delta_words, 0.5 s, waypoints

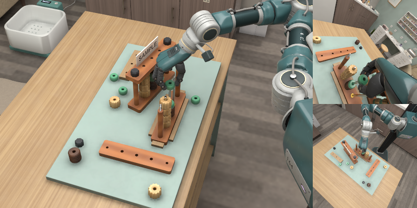R 39 883 937, 0 100 0, -98 0 -21, 27, tips 15 22 124, 23 64 126, 6 64 125, -10 42 56, -22 42 51. Base. Camera 1064, 0 72 69, 100 0 0

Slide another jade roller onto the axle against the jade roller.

R right 1 down 11 tipaway 0 close 15t501509499i499494498m500496499r500499500l500500500 B500500500
